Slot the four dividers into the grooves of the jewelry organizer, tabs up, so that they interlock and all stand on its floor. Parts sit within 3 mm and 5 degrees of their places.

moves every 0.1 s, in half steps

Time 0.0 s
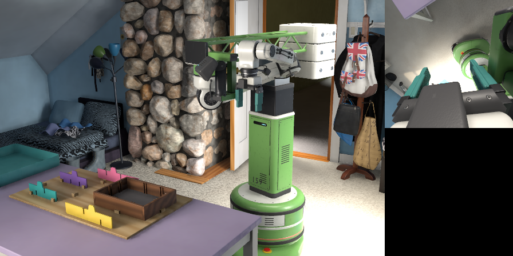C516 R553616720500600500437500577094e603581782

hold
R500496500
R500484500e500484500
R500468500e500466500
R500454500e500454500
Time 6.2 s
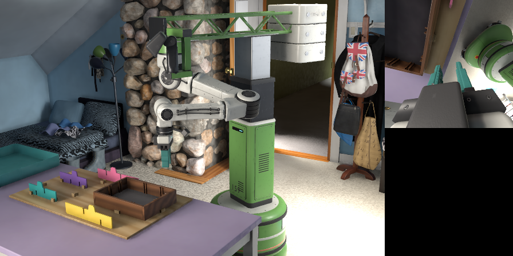C516 R466670709500600500513500599034e549611712

R403500552500524502500
R405502550500522500500
R405502552500522500500
R403502552500524500500e356512422
R403500552500524500500e350492428
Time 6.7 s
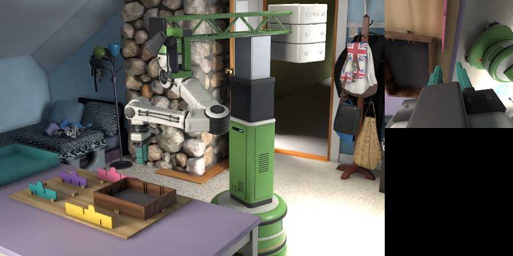C516 R441671722500600500534500594034e516619689

R403500552502522500500e349496448
R405502552502522502500
R407502550500522502500
R413506546500522502500
R429516538500518500500
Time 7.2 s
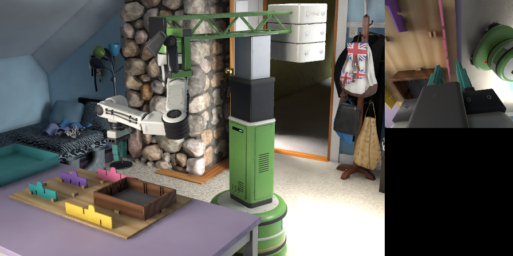C516 R416671735500600500552500585034e478620681

R449528527500512500500
R472528515500506502500
R488522506
R498512502
R500504500
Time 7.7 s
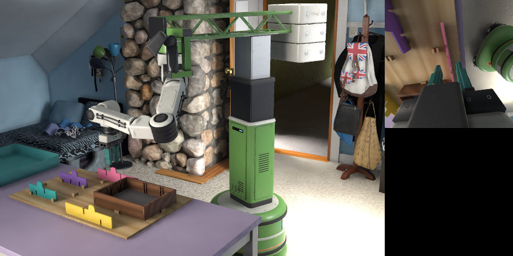C516 R409677739500600500557500582034e469624683

hold
hold
hold
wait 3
R502510500
R502524500
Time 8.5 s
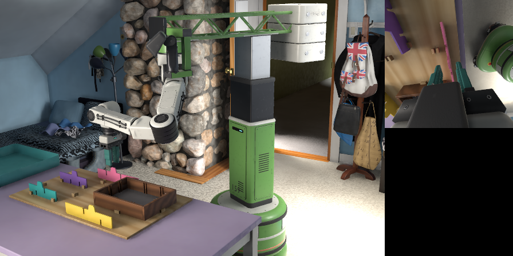C516 R409679739500600500557500582034e470624683

R502540500
R502546498500502500481
R502538498
R500526500500500500500
R500512500
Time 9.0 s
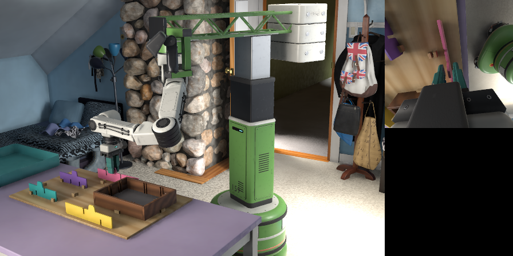C516 R409688739500600500557500582016e472628685

hold
hold
R500500500500500500485
hold
hold
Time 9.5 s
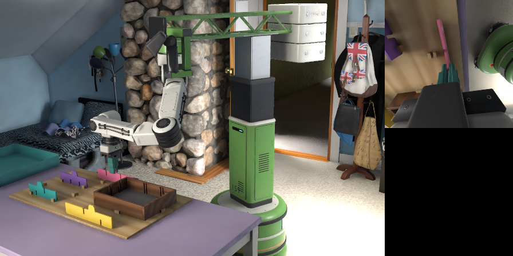C516 R409688739500600500557500582005e472628685

hold
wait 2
R500488500
R500472500
R500448502
R500428500e482464486
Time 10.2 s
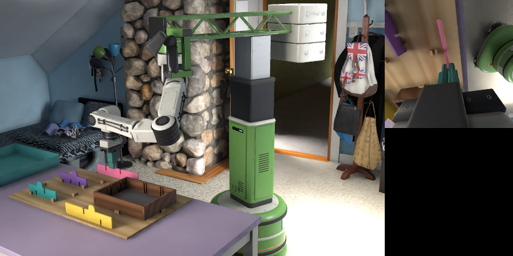C516 R409681739500600500557500582004e471626684

R502412500500498500500e480456483
R502408496500494500500e483436478
R508424488500480500500e497430478
R517448476500462500500e520452485
R525474467500446498500e546490491
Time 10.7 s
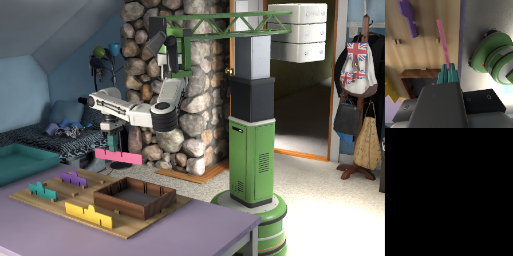C516 R412662735500600500540500592004e470612679

R529492461500434498500e560504496
R531500459500428500500e564480494
R531500457500428500500e566474494
R531498455500428500500e568492502
R531500455500428500500e570510508
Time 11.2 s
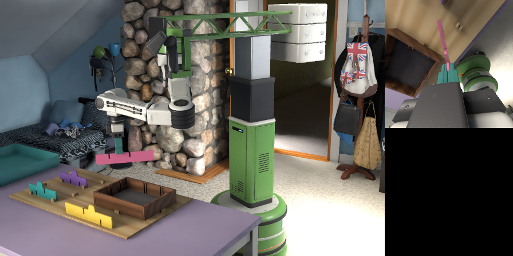C516 R420662724500600500476500597004e487610678

R533500457500428500500e568512512
R533500457500428498500e562512514
R531498457500428498500e558514515
R531498457500428500500e558508517
R531500457498428500500e556478509
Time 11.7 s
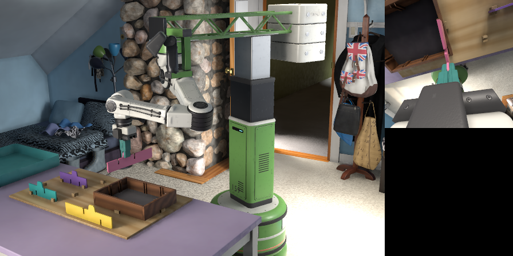C516 R429662713500600500422500562004e503613682

R531500457498428500500e554472509
R531498457500428500500e552488515
R531498457500428500500e552504519
R531498457500428500500
R531500457500428500500
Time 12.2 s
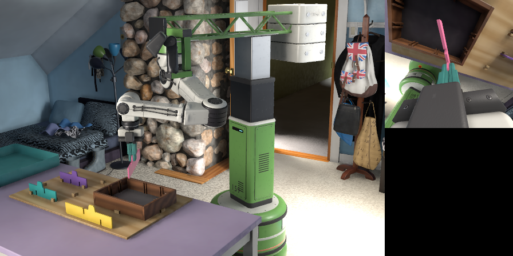C516 R437662701500600500400500501004e517611687

R533500457500428500500
R531500457500428500500
R531498457500428500500e533510523
R531498457500428500500e532482515
R529500461500434500500e530472511
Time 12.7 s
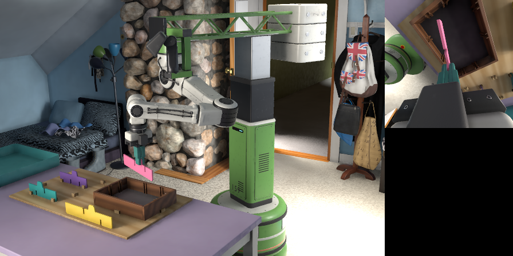C516 R445662690500600500420500439004e527612693

R525504465500442500500e524484511
R519520474500456500500
R514534482500470500500
R506534490500484500500
R502524496
